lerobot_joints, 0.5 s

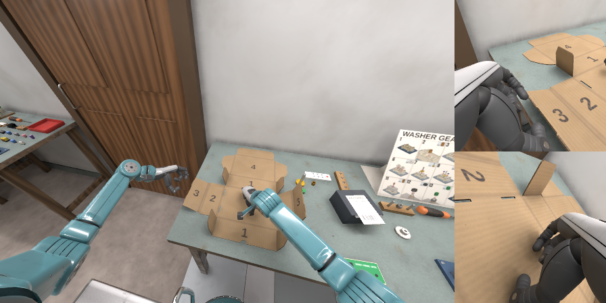R joints 34 6 -54 77 9 -57 29, 489 14 -2, 1 0 -100, 90 43 1, 25, tips 16 19 106, 16 74 107, 6 44 74. L joints 16 32 0 78 77 -64 -13, 482 298 63, -10 -61 -79, -99 17 0, 27, tips 17 -18 107, 16 -75 108, 6 -44 74. Torso joints 370. Base. Head 13 42. Camera 127 18 633, 72 17 -67, 23 -97 0
{"right_j1.pos": 33.5, "right_j2.pos": 5.8, "right_j3.pos": -53.8, "right_j4.pos": 77.3, "right_j5.pos": 8.9, "right_j6.pos": -57.4, "right_j7.pos": 29.2, "right_grip.pos": 27, "right_thumb_x.pos": 15.9, "right_thumb_y.pos": 18.7, "right_thumb_z.pos": 106.2, "right_index_x.pos": 16.4, "right_index_y.pos": 74.5, "right_index_z.pos": 106.9, "right_middle_x.pos": 6.1, "right_middle_y.pos": 43.8, "right_middle_z.pos": 74.2, "left_j1.pos": 16.0, "left_j2.pos": 32.4, "left_j3.pos": -0.4, "left_j4.pos": 78.2, "left_j5.pos": 77.0, "left_j6.pos": -64.4, "left_j7.pos": -13.1, "left_grip.pos": 28, "left_thumb_x.pos": 16.6, "left_thumb_y.pos": -17.9, "left_thumb_z.pos": 106.9, "left_index_x.pos": 16.4, "left_index_y.pos": -75.4, "left_index_z.pos": 107.6, "left_middle_x.pos": 6.1, "left_middle_y.pos": -43.8, "left_middle_z.pos": 74.3, "t1.pos": 369.7, "forward.pos": 0.0, "left.pos": 0.0, "turn_left.pos": 0.0, "pan.pos": 13.2, "tilt.pos": 42.3}

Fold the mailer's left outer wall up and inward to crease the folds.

{"right_j1.pos": 33.4, "right_j2.pos": 5.5, "right_j3.pos": -54.0, "right_j4.pos": 75.7, "right_j5.pos": 8.8, "right_j6.pos": -56.4, "right_j7.pos": 29.2, "right_grip.pos": 29, "right_thumb_x.pos": 16.3, "right_thumb_y.pos": 18.3, "right_thumb_z.pos": 106.4, "right_index_x.pos": 15.4, "right_index_y.pos": 77.6, "right_index_z.pos": 109.9, "right_middle_x.pos": 6.1, "right_middle_y.pos": 43.4, "right_middle_z.pos": 74.2, "left_j1.pos": 14.5, "left_j2.pos": 23.8, "left_j3.pos": -0.4, "left_j4.pos": 69.9, "left_j5.pos": 78.2, "left_j6.pos": -56.6, "left_j7.pos": -18.2, "left_grip.pos": 28, "left_thumb_x.pos": 16.6, "left_thumb_y.pos": -18.0, "left_thumb_z.pos": 106.9, "left_index_x.pos": 16.1, "left_index_y.pos": -75.8, "left_index_z.pos": 107.2, "left_middle_x.pos": 6.1, "left_middle_y.pos": -43.4, "left_middle_z.pos": 74.4, "t1.pos": 369.2, "forward.pos": 0.0, "left.pos": 0.0, "turn_left.pos": 0.0, "pan.pos": 13.2, "tilt.pos": 42.3}
